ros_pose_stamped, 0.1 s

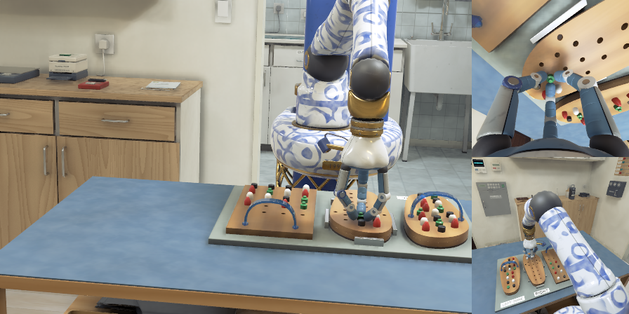R 615 88 852, 1 1 -100, -47 88 0, 14, tips 0 -15 147, 13 8 147, -12 7 147. Base. Camera 1938 19 1269, -96 -13 -24, -14 99 3
pose: {position: {x: 0.6146, y: 0.0878, z: 0.8517}, orientation: {x: -0.242, y: 0.970, z: 0.002, w: 0.004}}
gripper: {position: 0.0137}
thumb: {thumb_x: 0.0000, thumb_y: -0.0150, thumb_z: 0.1466}
index: {index_x: 0.0132, index_y: 0.0077, index_z: 0.1466}
middle: {middle_x: -0.0123, middle_y: 0.0073, middle_z: 0.1467}
base: {forward: 0.0000, left: 0.0000, turn_left: 0.000}

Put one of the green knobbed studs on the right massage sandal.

gripper: {position: 0.0192}
thumb: {thumb_x: 0.0000, thumb_y: -0.0173, thumb_z: 0.1466}
index: {index_x: 0.0158, index_y: 0.0084, index_z: 0.1467}
middle: {middle_x: -0.0153, middle_y: 0.0093, middle_z: 0.1468}
